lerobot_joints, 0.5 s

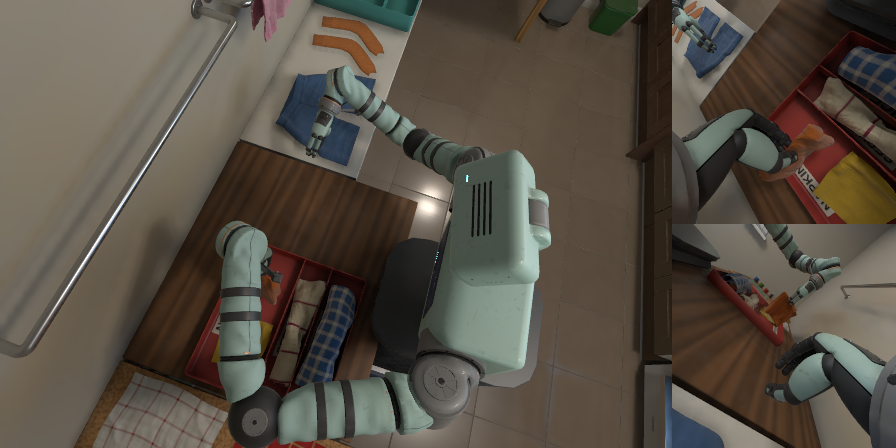R joints 31 39 15 89 138 -122 -23, 486 -300 92, 9 39 -92, 14 91 40, 23, tips 13 22 104, 17 57 105, 3 57 106. L joints 91 49 -65 99 129 -108 13, 482 113 162, 0 51 -86, 0 86 51, 0, tips 13 -33 104, 18 -46 104, 3 -46 104. Torso joints 202. Base. Camera 315 278 1024, 4 -38 -92, -95 -31 8
{"right_j1.pos": 30.6, "right_j2.pos": 39.2, "right_j3.pos": 14.8, "right_j4.pos": 88.8, "right_j5.pos": 137.6, "right_j6.pos": -122.2, "right_j7.pos": -23.3, "right_grip.pos": 28, "right_thumb_x.pos": 12.8, "right_thumb_y.pos": 21.6, "right_thumb_z.pos": 104.3, "right_index_x.pos": 17.4, "right_index_y.pos": 56.7, "right_index_z.pos": 105.4, "right_middle_x.pos": 3.5, "right_middle_y.pos": 57.0, "right_middle_z.pos": 105.5, "left_j1.pos": 91.4, "left_j2.pos": 49.5, "left_j3.pos": -65.5, "left_j4.pos": 98.6, "left_j5.pos": 129.3, "left_j6.pos": -108.4, "left_j7.pos": 13.2, "left_grip.pos": 0, "left_thumb_x.pos": 13.4, "left_thumb_y.pos": -33.0, "left_thumb_z.pos": 103.5, "left_index_x.pos": 17.7, "left_index_y.pos": -45.6, "left_index_z.pos": 104.3, "left_middle_x.pos": 3.3, "left_middle_y.pos": -46.0, "left_middle_z.pos": 104.3, "t1.pos": 201.6, "forward.pos": 0.0, "left.pos": 0.0, "turn_left.pos": 0.0}

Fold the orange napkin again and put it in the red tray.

{"right_j1.pos": 30.6, "right_j2.pos": 39.3, "right_j3.pos": 14.8, "right_j4.pos": 88.9, "right_j5.pos": 137.6, "right_j6.pos": -122.2, "right_j7.pos": -23.2, "right_grip.pos": 28, "right_thumb_x.pos": 12.7, "right_thumb_y.pos": 21.5, "right_thumb_z.pos": 104.3, "right_index_x.pos": 17.8, "right_index_y.pos": 57.5, "right_index_z.pos": 105.2, "right_middle_x.pos": 3.0, "right_middle_y.pos": 56.9, "right_middle_z.pos": 105.0, "left_j1.pos": 90.5, "left_j2.pos": 52.0, "left_j3.pos": -68.3, "left_j4.pos": 100.2, "left_j5.pos": 128.3, "left_j6.pos": -111.4, "left_j7.pos": 13.4, "left_grip.pos": 0, "left_thumb_x.pos": 14.1, "left_thumb_y.pos": -43.8, "left_thumb_z.pos": 99.6, "left_index_x.pos": 16.7, "left_index_y.pos": -39.7, "left_index_z.pos": 102.5, "left_middle_x.pos": 3.6, "left_middle_y.pos": -44.2, "left_middle_z.pos": 103.6, "t1.pos": 201.2, "forward.pos": 0.2, "left.pos": 0.0, "turn_left.pos": 0.0}
